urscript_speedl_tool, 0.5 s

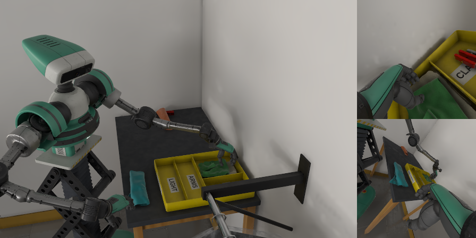R -249 924 976, 11 97 24, 43 -26 86, 68, tips 15 5 125, 21 88 125, 4 89 126, -13 89 122, -27 89 109. L 225 1022 1434, 4 100 1, -100 4 -4, 36, tips 15 -21 124, 21 -72 125, 4 -72 126, -12 -71 122, -28 -74 110. Base. Camera 1069, -1 47 88, 100 3 0

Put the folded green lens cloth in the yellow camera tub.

speedl(in_tool([0.000, 0.000, 0.000, 0.00, 0.00, 0.00]), a=5) # right
rq_move(73) # right
set_thumb([0.000, 0.000, 0.000]) # right
set_index([0.000, 0.000, 0.000]) # right
set_middle([0.000, 0.000, 0.000]) # right
set_ring([0.000, 0.000, 0.000]) # right
set_little([0.000, 0.000, 0.000]) # right
speedl(in_tool([0.002, 0.034, -0.065, -0.16, 0.00, 0.51]), a=5) # left
rq_move(148) # left
set_thumb([0.000, -0.003, 0.000]) # left
set_index([0.000, 0.000, 0.000]) # left
set_middle([0.000, 0.000, 0.000]) # left
set_ring([0.000, 0.000, 0.000]) # left
set_little([0.000, 0.000, 0.000]) # left
set_base([0.000, 0.000, 0.000])
